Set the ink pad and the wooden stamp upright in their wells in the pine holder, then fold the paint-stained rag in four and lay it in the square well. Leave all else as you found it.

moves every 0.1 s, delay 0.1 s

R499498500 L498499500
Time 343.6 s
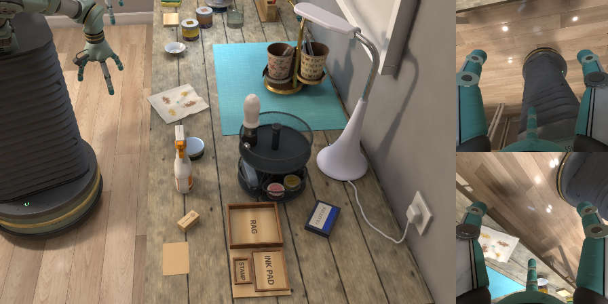C544 R392726580500600500453500588142t500418647i571541647m429541647e353630535 L380709666500600500547500412142t500582647i571459647m429459647e333652718

hold
R501498500500501499500
R503498500501501497500
R508497499502503495500
R512495498503504494500 L499498501
R517493497503506492500
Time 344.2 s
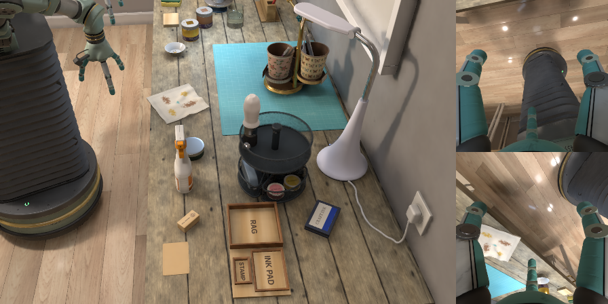C544 R393726580502600501454500589142t500418647i571541647m429541647e353630534 L380709666500600500547500412142t500582647i571459647m429459647e333652718

R521492496504507490500
R525490494505508487500
R530488493507509485500
R534485492508509483500e490506487
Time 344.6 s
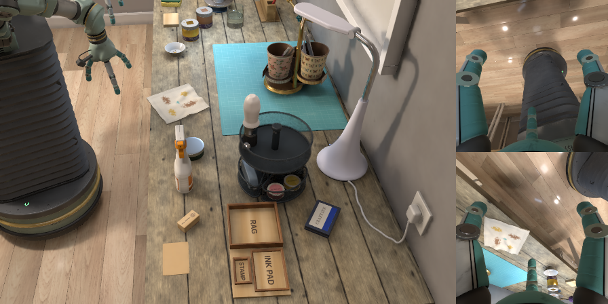C544 R401724579514599505461500592142t500418647i571541647m429541647e350632530 L380709666500600500547500412142t500582647i571459647m429459647e333652718

R537482491509510482500 L498499500
R539479489510511481500
R541475488511512479500
R542472486513512478500
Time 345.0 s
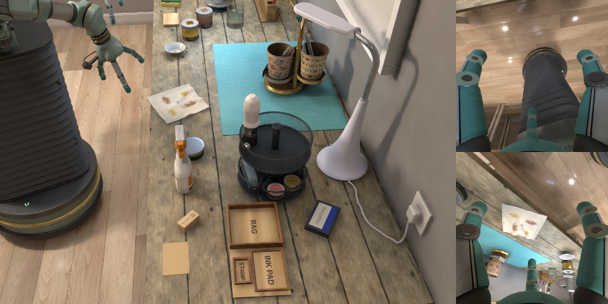C544 R414719576533594513471497596142t500418647i571541647m429541647e346634525 L380709666500600500547500412142t500582647i571459647m429459647e333652718

R543468485514511477500e487514481
R543465483515510476500e487516481
R542462482516510475500e487517481
R540459481518509475500e487520480
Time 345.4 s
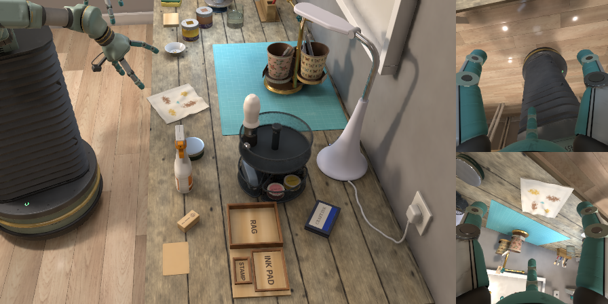C544 R429709572556580521481488597142t500418647i571541647m429541647e341638519 L380709666500600500547500412142t500582647i571459647m429459647e333652718

R537456481519507475500e487523480
R534454481519505475500e488525480
R529454482520503475500e489528480
R525454483520502475500e491530481
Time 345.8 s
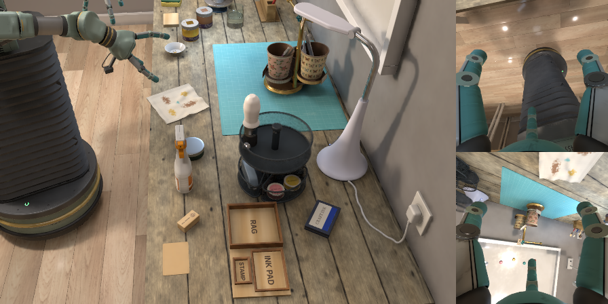C544 R440697567574560529484474595142t500418647i571541647m429541647e338643514 L380709666500600500547500412142t500582647i571459647m429459647e333652718

R520455485520499476500e494532482
R515457487519496477500e495534483
R510460490519493479500e497535484
R504464494518491480500e499538485
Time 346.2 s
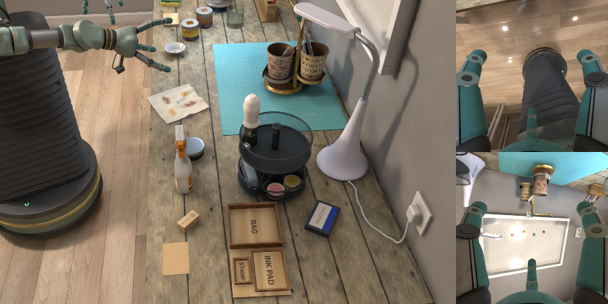C544 R449681562587528541474457586142t500418647i571541647m429541647e334654508 L380709666500600500547500412142t500582647i571459647m429459647e333652718

R500469498516488482500e503537488
R495475503514485484500e505537490
R492481508512482487500e506536492
R488489513510480490500e509537494
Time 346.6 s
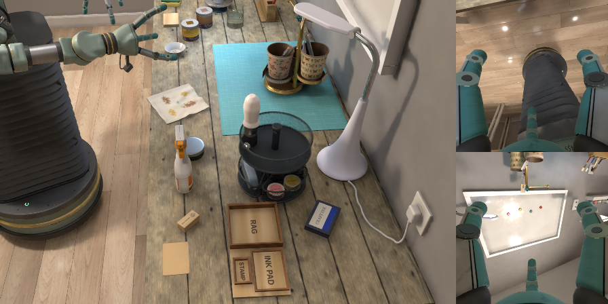C544 R449671561584503554455449573142t500418647i571541647m429541647e334665504 L380709666500600500547500412142t500582647i571459647m429459647e333652718

R485497517507478493500e513534497
R483504521505477495500e515533499
R482511523502476498500e516529501
R481517525499475501500e519529503
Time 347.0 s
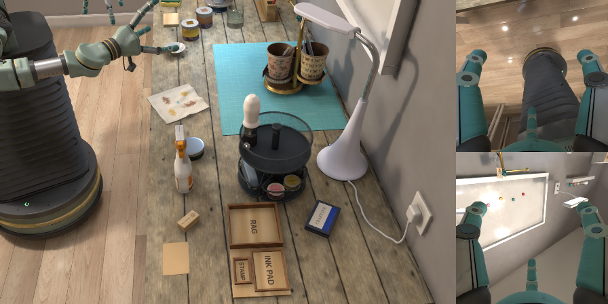C544 R445670567569492572435448556142t500418647i571541647m429541647e337675503 L380709666500600500547500412142t500582647i571459647m429459647e333652718

R481524526496475505500e521526505
R481529526492475508500e524524507
R482535525489477511500e525520508
R483538522486478514500e526516510
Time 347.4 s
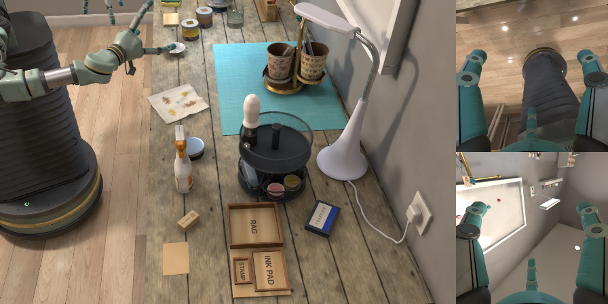C544 R439678575547498588425446539142t500418647i571541647m429541647e343683505 L380709666500600500547500412142t500582647i571459647m429459647e333652719

R484541519484481516500e526512511
R486542514481483518500e527509512
R488542509479486520500
R491541503477489522500
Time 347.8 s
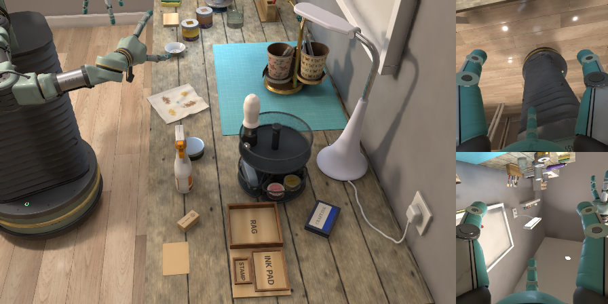C544 R433691581526520594428440533142t500418647i571541647m429541647e350686508 L380709666500600500547500412142t500582647i571459647m429459647e333652718

R493538497475493522500
R496536492473497523500e526499516
R498531487472501523500e524493516 Le501499499
R499525482472505523500e523489516 Le501499499
